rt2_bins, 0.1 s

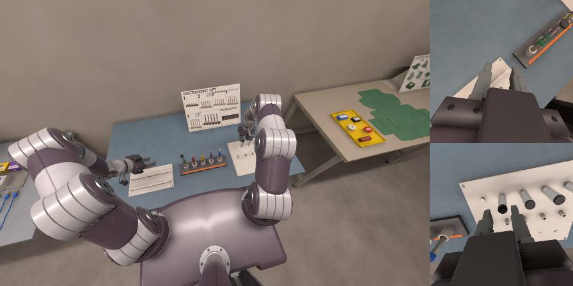R 497 -327 99, 0 1 -100, 0 -100 -1, 34. L 421 248 179, 43 -52 -74, -76 -65 1, 34. Base. Camera 11 -17 890, 53 -12 -84, -23 -97 0

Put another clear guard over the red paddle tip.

0 128 128 128 128 128 128 162 128 128 128 128 128 128 162 128 128 128
